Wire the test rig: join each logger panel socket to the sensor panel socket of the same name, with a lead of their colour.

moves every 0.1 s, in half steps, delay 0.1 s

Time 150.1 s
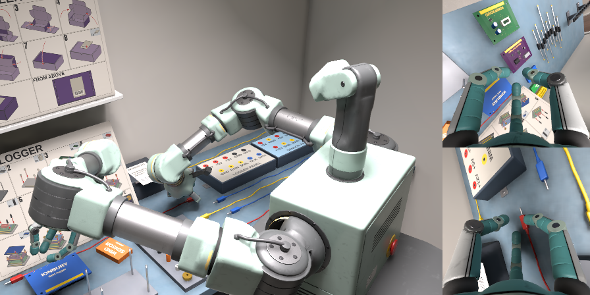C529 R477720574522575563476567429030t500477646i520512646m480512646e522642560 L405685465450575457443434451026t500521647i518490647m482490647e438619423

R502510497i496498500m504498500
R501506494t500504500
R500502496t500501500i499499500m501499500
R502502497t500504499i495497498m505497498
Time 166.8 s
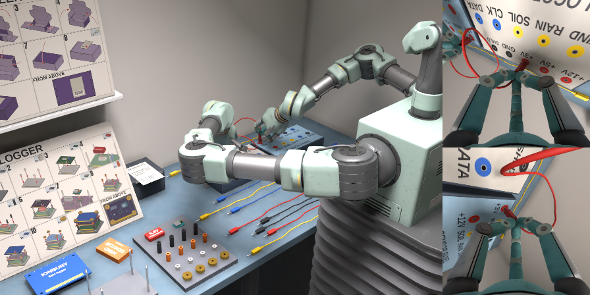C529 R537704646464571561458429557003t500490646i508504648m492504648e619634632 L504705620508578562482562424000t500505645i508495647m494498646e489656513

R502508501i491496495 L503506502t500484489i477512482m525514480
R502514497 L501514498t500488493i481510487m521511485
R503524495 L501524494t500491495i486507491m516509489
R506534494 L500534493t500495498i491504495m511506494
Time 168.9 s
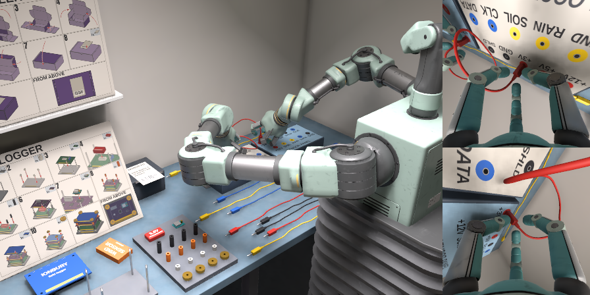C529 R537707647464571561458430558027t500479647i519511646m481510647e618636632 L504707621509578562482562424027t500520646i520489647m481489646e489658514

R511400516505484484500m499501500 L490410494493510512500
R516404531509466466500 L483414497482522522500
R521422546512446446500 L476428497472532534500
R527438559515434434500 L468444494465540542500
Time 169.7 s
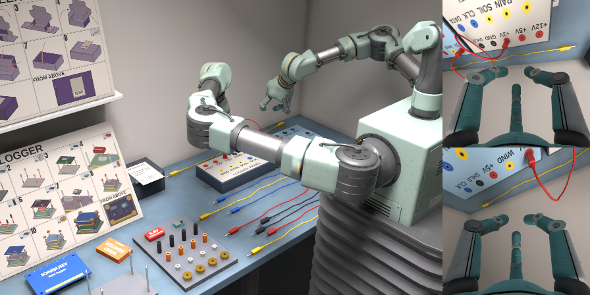C529 R545685664476581553405469504031t500476647i520512646m480512647e628620633 L493687617492594533436521426032t500524646i521487647m479488647e495636526

R539540588520414416500 L446532485456550552500
R540554591522410412500 L443546486455552557500
R541566589522408412500 L443558486455554557500
R538574583522410412500e465564495 L446568485455554557500
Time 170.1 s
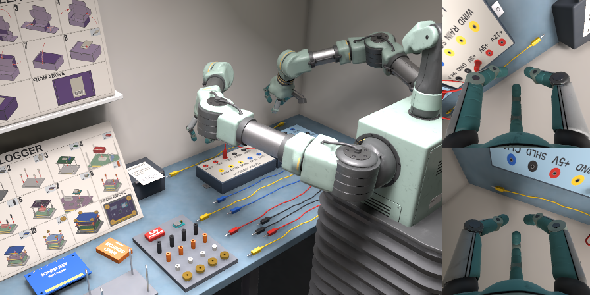C529 R552694680491584554414520453031t500476647i520512646m480512647e625628634 L482695614469594514416479451032t500524646i521487647m479488647e501638535

R535578573521414417500e459566494 L452572487457552554500
R527578562521418421500 L458574488459548550500
R522572549519424427500 L466570491464544546500
R516566538517432435500 L475566491467538541500e526546523
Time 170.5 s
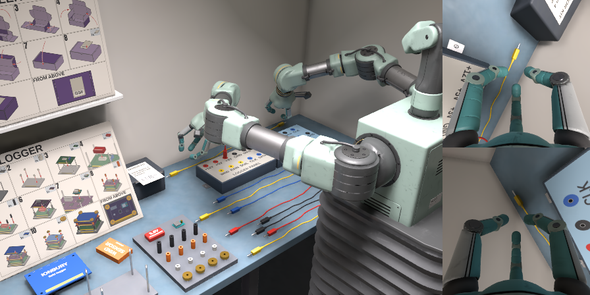C529 R557706691501580561458555428031t500476647i520512646m480512647e621635633 L474706613446584505417448482032t500524646i521487647m479488647e504644539

R511550524512450454500 L485548493477528530500
R507528511507472474500 L492526495487516518500
R505508503
L500500496
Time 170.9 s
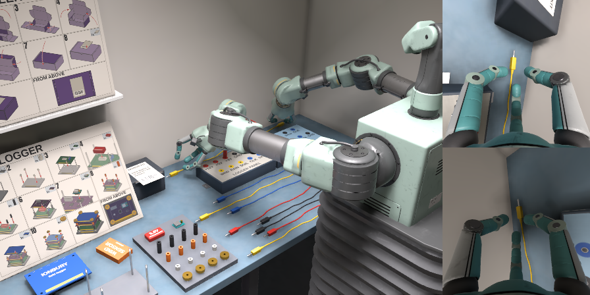C529 R559715696504575566495566425031t500476647i520512646m480512647e618643633 L470714612433575504425433503032t500524646i521487647m479488647e506650541

hold
hold
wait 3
R501496494
L501496494
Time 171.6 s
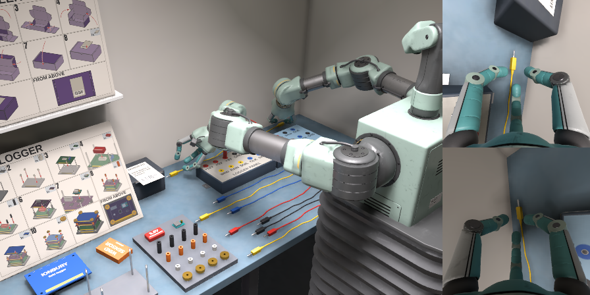C529 R559715696504575566496567425031t500476647i520512646m480512647e618644632 L470715612433574504426433503032t500524646i521487647m479488647e506650541

R501494494
hold
hold
hold
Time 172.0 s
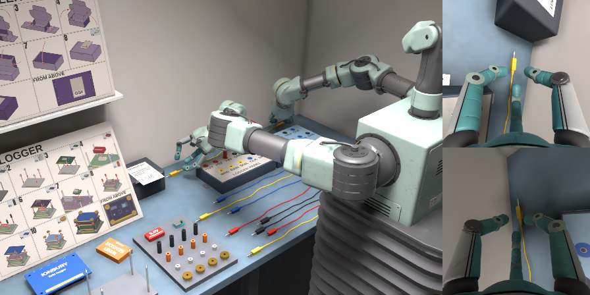C529 R559715696504575566495567425031t500476647i520512646m480512647e618643632 L470714612433574504426433503032t500524646i521487647m479488647e506650541

R504508528500496500500 L468510499t500499500i499501500m501501500
R504520554500494500500 L441522501500498500500m501500500
R504532554 L439534500
R503534530 L465534499
R502526508 L489528498
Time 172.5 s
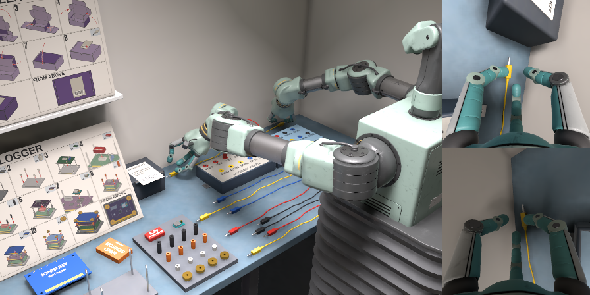C529 R559718703502575566497566425031t500476647i520512646m480512647e616649631 L462718612434575503425434503031t500523646i520488647m480488647e508654542

R504516498t500504500i497498500m504498500 L500516496t500496500i496502500m503502500
R503508492t500505500 L505508496m504503500
R504504490t500505500i496498500m504497500 L508504495t500495500i496503500
R501502491t500504500i496498500m504498500 L507504497t500499500i498501500m501501500
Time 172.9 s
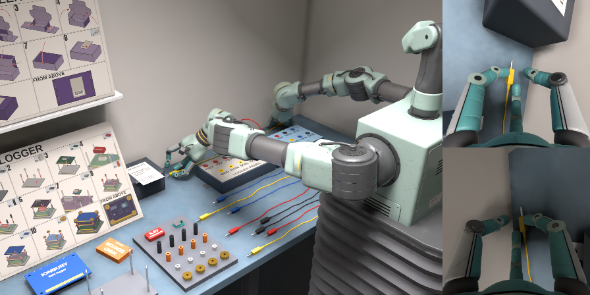C529 R559722704502575566497566425025t500480647i518511646m482510647e615652630 L461722612433575503426433502024t500520646i518490647m482490647e509657543

R501502494t500502499i498499499m503498499 L505502496t500497498i495503497m505503497
R503502495t500505498i493496497m507496497 L502504497t500493496i490506494m510505494
R503504495t500509496i488493494m512493493 L503506495t500489494i485509491m515508491
R503504495t500511494i486492492m515492491 L503506495t500491496m513507493
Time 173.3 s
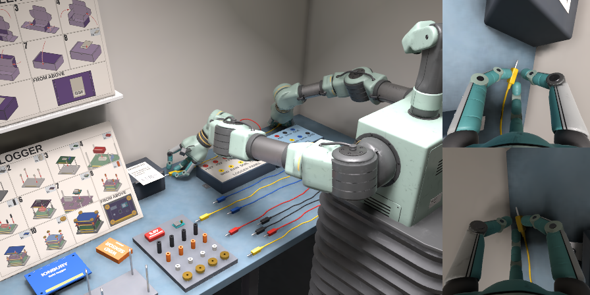C529 R559723704502575566497566425018t500483646i515509646m485508646e614653630 L461723613433575503426433503016t500517645i514492645m486493645e509657543

R503504495t500505497i492495495m509496495 L503504495t500497500i492503497m508503497
R503502495t500504499i489496495m511496495 L503502495t500499500i490502495m510503496
R503498495t500502500i488496494m513496494 L503498495t500499500i489503495m511503495
R504484493t500503499 L503486495t500498499
